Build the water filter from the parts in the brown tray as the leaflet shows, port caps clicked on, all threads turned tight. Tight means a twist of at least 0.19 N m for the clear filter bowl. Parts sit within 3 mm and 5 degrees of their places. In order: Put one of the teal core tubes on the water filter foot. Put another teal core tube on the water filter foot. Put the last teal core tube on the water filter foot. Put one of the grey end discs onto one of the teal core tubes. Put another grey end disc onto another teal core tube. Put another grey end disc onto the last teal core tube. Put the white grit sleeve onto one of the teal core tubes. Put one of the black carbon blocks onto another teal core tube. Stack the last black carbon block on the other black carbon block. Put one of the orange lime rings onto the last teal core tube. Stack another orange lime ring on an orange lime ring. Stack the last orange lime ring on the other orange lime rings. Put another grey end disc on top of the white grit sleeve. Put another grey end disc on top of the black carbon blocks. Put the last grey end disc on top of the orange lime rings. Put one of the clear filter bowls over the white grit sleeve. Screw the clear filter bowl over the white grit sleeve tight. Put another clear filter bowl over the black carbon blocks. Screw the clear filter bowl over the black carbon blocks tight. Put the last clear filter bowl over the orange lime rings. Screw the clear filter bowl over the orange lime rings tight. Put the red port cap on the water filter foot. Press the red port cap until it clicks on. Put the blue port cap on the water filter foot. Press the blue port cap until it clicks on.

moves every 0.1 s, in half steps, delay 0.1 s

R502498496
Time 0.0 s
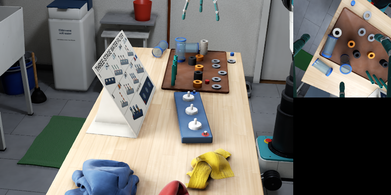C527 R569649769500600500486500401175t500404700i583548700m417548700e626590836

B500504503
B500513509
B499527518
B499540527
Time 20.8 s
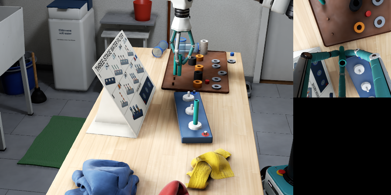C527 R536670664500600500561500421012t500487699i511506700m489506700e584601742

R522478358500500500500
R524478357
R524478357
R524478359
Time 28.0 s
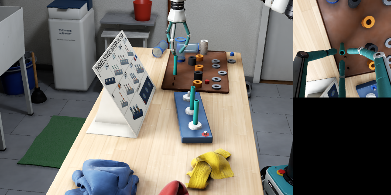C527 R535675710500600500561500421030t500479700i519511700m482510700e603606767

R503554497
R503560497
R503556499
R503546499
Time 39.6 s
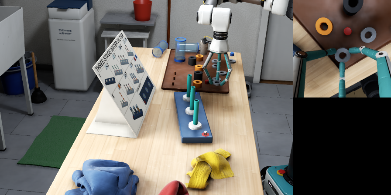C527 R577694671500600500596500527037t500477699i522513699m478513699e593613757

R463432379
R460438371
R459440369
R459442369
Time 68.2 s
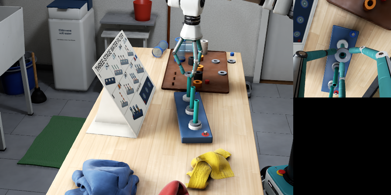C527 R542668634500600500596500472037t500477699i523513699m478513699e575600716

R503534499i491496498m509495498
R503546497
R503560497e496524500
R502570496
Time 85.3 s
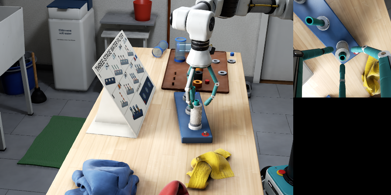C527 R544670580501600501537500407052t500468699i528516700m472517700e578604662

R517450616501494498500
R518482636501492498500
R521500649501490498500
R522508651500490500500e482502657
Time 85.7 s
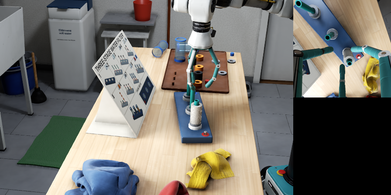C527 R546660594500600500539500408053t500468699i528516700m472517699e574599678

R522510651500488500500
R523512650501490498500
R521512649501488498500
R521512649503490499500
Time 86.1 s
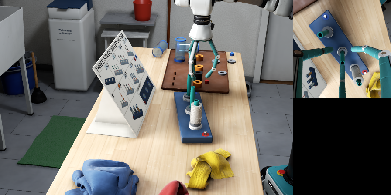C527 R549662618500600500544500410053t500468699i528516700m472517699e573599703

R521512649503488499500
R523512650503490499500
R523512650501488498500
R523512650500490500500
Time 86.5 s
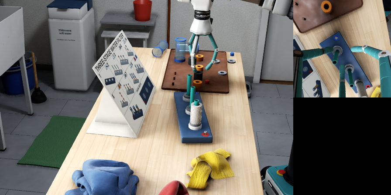C527 R552664641500600500549500413053t500468699i528516700m472517699e577602725

R521512649500488500500
R521514649500490500500
R521520649501488498500e580524627
R520530646503490499500e587522622
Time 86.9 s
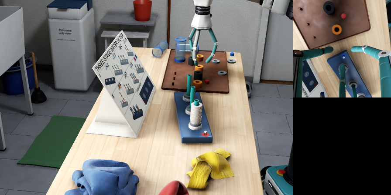C527 R555666661500600499554500416053t500468699i528516700m472517699e586605747

R521542640503490499500
R519560626502490501500
R517574605500492500500
R513584577
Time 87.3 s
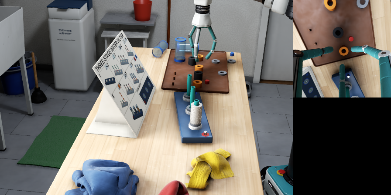C527 R559672686500600500559500419053t500468699i528516700m472517699e600609764

R509580548
R504566524
R505548509
R504528502
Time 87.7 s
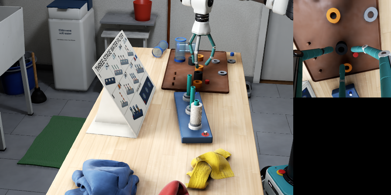C527 R561684696500600499561499420053t500468699i528516700m472517699e607615771

hold
hold
hold
hold
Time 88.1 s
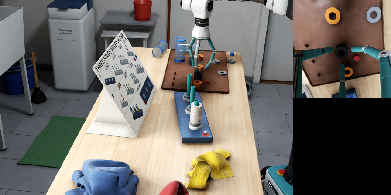C527 R561689697500600500561500420053t500468699i528516700m472517699e608616772

R501508498
R499518497502498501500
R499534497
R499542497
R502538496
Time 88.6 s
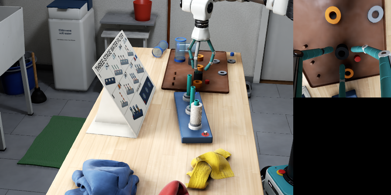C527 R560691696500600500561500421053t500468699i528516700m472517699e607617771

R501530498
R503516499
hold
hold
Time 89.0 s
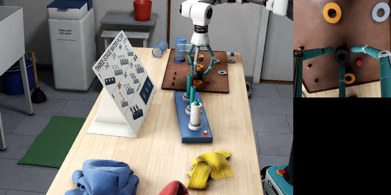C527 R560697696500600500561500421053t500468699i528516700m472517699e607618771

hold
hold
Rt500504500i496497500m503498500
hold
Rt500504500i496498500m503498500
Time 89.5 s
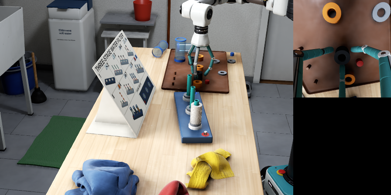C527 R560697696500600500561500421048t500470699i526515700m473516699e607619771

Rt500504500i496498500m503498500
Rt500504500i496498500m503498500
Rt500504500i496498500m503498500
Rt500504500i496498500m503498500
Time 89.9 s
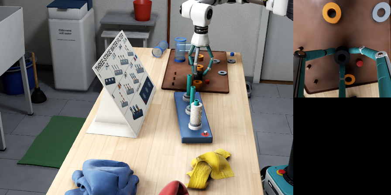C527 R560697696500600500561500421038t500475699i522512700m477514699e607619771

Rt500499500i499500500m503498500
Rt500501500i498499499m501499500
Rt500505499i493495498m506496499
Rt500507499i492495498m507496498
Rt500504499i494496498m506497498
R502490496t500504499
R502476496i494497498
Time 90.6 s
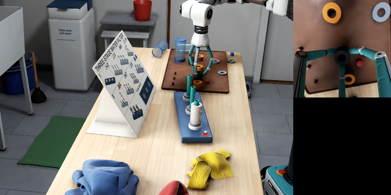C527 R560697696500600500561500421035t500477699i520512699m478512699e607619771

R502452492
R501428487e495476496
R498408471e482464483
R493392448e466460469
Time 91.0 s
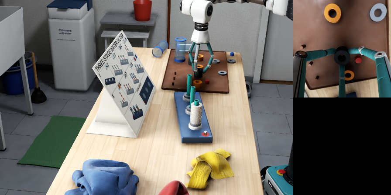C527 R560692696500600500561500421035t500476699i520512699m478512699e607617771

R490388422
R485394398
R483406380
R481422365
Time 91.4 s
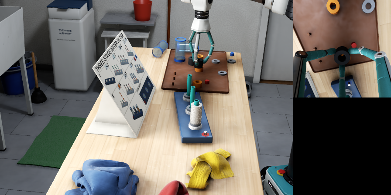C527 R559678688500600500561500421035t500476699i520512699m478512699e599611764

R480436358t500505498i492496498m507496498
R480446352t500506498e428464379
R480454349
R480460349t500504499i493496498m506497498
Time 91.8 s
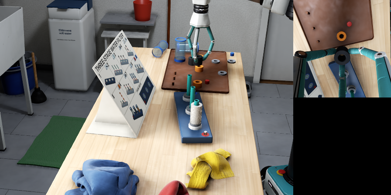C527 R554665666500600501561500421035t500477699i520512699m478512699e586605747

R480466349i494497499m506497499
R480466349
R478466349
R480466349
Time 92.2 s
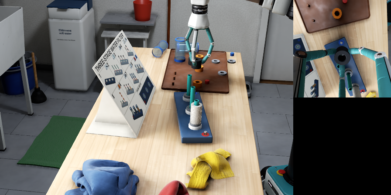C527 R550660643500600501561500421035t500477699i520513700m478513699e577600726

R480470349
R480478354
R483494371
R486516397
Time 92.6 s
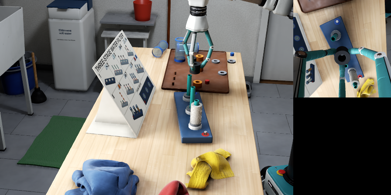C527 R546655620501600501561500421035t500477699i520513700m478513699e573597703

R492530428
R497536459
R500528480
R502516492497500501500
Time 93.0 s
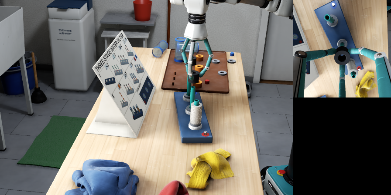C527 R543659607500600501561501421035t500477699i520513700m478513699e573598689

hold
hold
hold
hold
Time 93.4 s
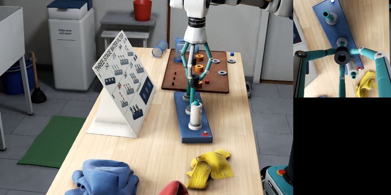C527 R543661606500600500561500421035t500477699i520513700m478513699e572600689

R504502502
R505506504
R505510504
R504512502
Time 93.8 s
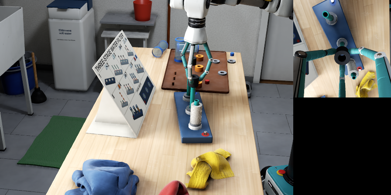C527 R543662606500600500561500421035t500477699i520513700m478513699e572600690

R504512500
R503514499t500503500i493496498m507497498
R503516499
R503520499
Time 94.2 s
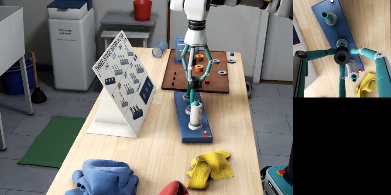C527 R543664606500600500561500421035t500477699i520512700m478513699e572601690

R503530499
R503540499
R503556499
R503566499
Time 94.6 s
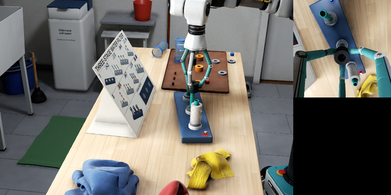C527 R543669607500600500561500421035t500476699i520512700m479513699e572603691

R503570497
R503566499
R503556497
R503546499
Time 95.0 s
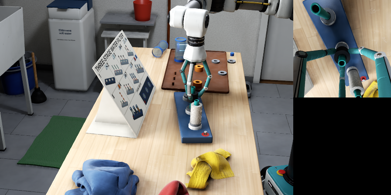C527 R543679606500600500561500421035t500476699i520512700m479513699e571609691

R503534499
R501522498
hold
R503504499
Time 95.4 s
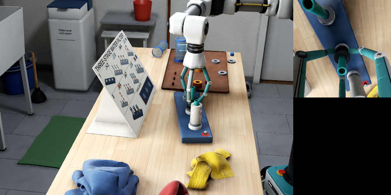C527 R543685606500600500561500421035t500476699i520512700m479513699e571612691

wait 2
R503498499t500502499i497499499m503499499
Rt500499500i500500501m501500500
R503496499i501500500m499500500
R503492499t500498500i501501500m499501500
R503482499t500498500i502501499m498501500
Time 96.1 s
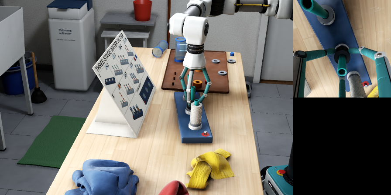C527 R543686606500600500561500421038t500475699i521513700m478513699e571612691

R503468499t500497500i502502500m497502500
R503444499t500493500i507504500m494503500
R503420499i506503500m496502500
R502392501
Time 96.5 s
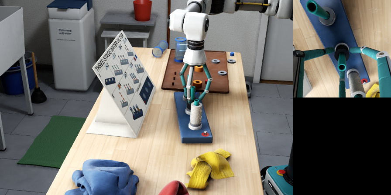C527 R543681607500600500561500421049t500469699i526516700m473516699e571611692

R504378511
R508392545502494501500
R511422586503488499500
R514458621501478498500e506478615
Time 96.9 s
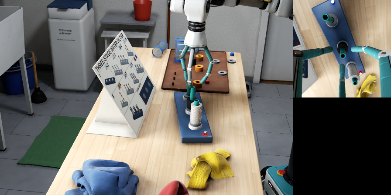C527 R543666608500600500562500421053t500467699i528517700m472516699e572602693

R515484639501472498500e511494637
R516502646500464500500e516508642
R518512647500460500500
R516514646500458500500
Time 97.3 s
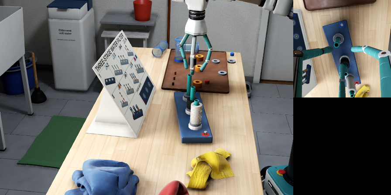C527 R546661631500600500573500432053t500467699i529517700m472516699e574600712

R516516646503456499500
R516516646503456499500
R516516646503456499500
R516514646503458499500
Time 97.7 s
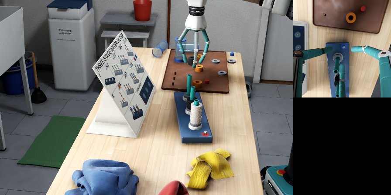C527 R548664654500600500587500451053t500467699i529517700m472516699e579603733

R516514646501458498500
R518514647500456500500
R518516647500456500500e585520617
R518516647502456501500
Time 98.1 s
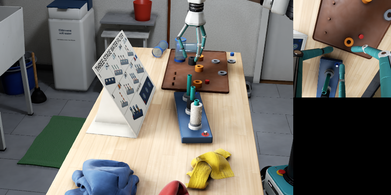C527 R551667676500600500596500472053t500467699i529517700m472516699e590607752

R516514646502456501500
R516514646503456499500
R516514646501456498500
R516514646501456498500
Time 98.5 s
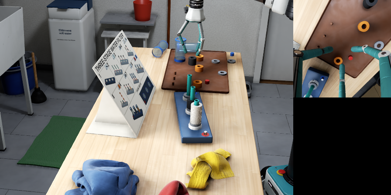C527 R554669699500600500600500495053t500467699i529517700m472516699e604610768

R516516646500458500500
R516520646502458501500
R517528644502460501500
R516542633502464501500
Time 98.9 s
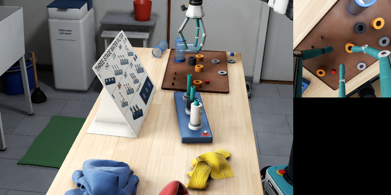C527 R556672722500600500598500517053t500467699i529517700m472516699e620614780

R514556617502470501500
R511568586502480501500
R508570559502488501500
R505560531
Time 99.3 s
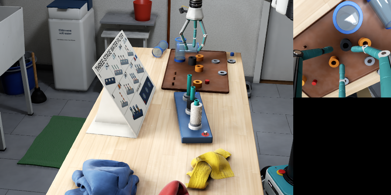C527 R558681739500600500595500532053t500467699i529517700m472516699e633617786

R504546515
R503526503500498500500
hold
hold
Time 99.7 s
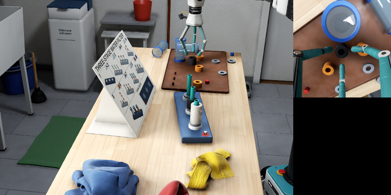C527 R559688742500600500594500534053t500467699i529517700m472516699e636618787

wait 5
R502496496
hold
hold
R499506497
R499518497
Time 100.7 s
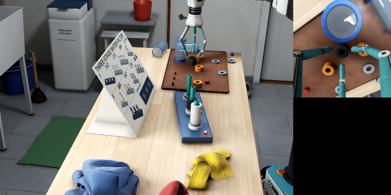C527 R559689742500600500594500534053t500467699i529517700m472516699e636618787

R501532498
R501540498
R503538499
R503530499
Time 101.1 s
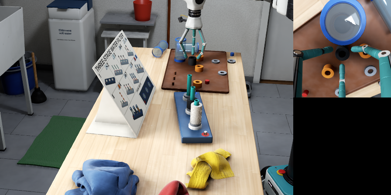C527 R558693742500600500594500534053t500467699i529517700m472516699e635619787

hold
hold
R503502497
hold
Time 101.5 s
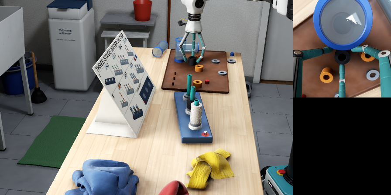C527 R558697742500600500594500534053t500467699i529517700m472516699e635619787

hold
hold
R501496498t500502500i497498500m502499500
Rt500505500i495497500m504497500
hold
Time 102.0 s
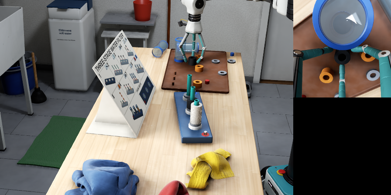C527 R558697742500600500594500534052t500468699i528516700m472516699e635619787

Rt500505500i495497500m504498500
Rt500505500i495497500m504498500
Rt500505500m504498500
Rt500505500i495497500m504498500
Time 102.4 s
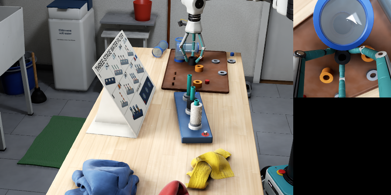C527 R558697742500600500594500534040t500474699i522513700m477513699e635619787

Rt500502500i497498499m503498499
Rt500505498i491495497m508495497
Rt500506498i490494497m510494497
R503496499m509495497
R503482497i491495497
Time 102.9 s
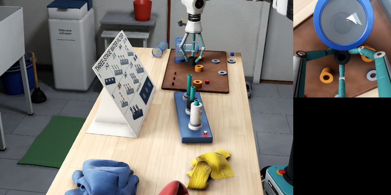C527 R558697742500600500594500534035t500476699i520512700m479512699e635619787

R503466495
R500446480
R499434460e478484494
R496430428e459482483
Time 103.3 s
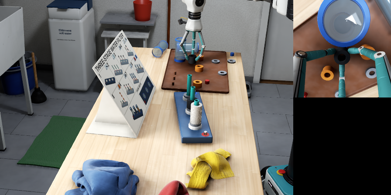C527 R558694742500600500594500534035t500476699i520511700m479512699e635619787

R493432397
R492440375
R491446363
R491452359
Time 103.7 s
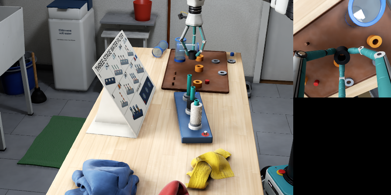C527 R557684729500600500594500534034t500476699i520511700m479512699e627616783

R491454357
R491456357
R491456357
R492456355e410474419
